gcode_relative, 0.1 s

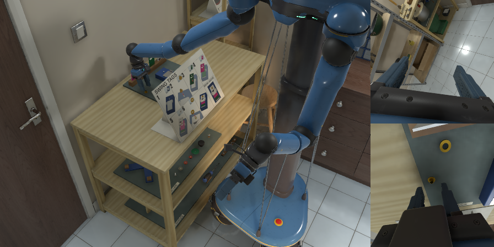R 230 -723 55, -3 23 -97, -99 -13 0, 38. L 636 169 307, 81 -15 -57, -58 -34 -74, 94. Base. Camera 1245 651 1380, -50 -52 -69, -70 71 -4

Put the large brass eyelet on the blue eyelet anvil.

T1 G91 G1 X0.0 Y0.1 Z-6.6 A-0.7 B-0.1 C0.0 S31.1
